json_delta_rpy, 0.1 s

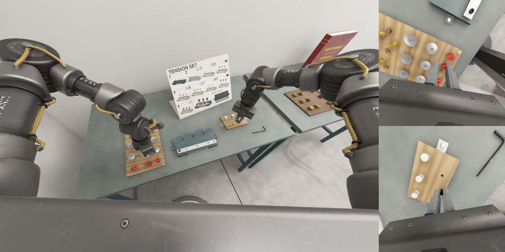R 597 -274 54, 1 0 -100, -57 -82 0, 9. L 370 192 87, 1 -1 -100, -87 -50 0, 18. Base. Camera 122 2 642, 59 2 -81, 3 -100 0

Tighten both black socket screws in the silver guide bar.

{"right": {"position": {"x": -7.9, "y": 9.1, "z": 1.4}, "rotation": {"roll": 0.0, "pitch": 0.0, "yaw": 11.5}, "grip": 0.00}, "left": {"position": {"x": 5.9, "y": -21.3, "z": -0.8}, "rotation": {"roll": 0.0, "pitch": -0.2, "yaw": 3.8}}}
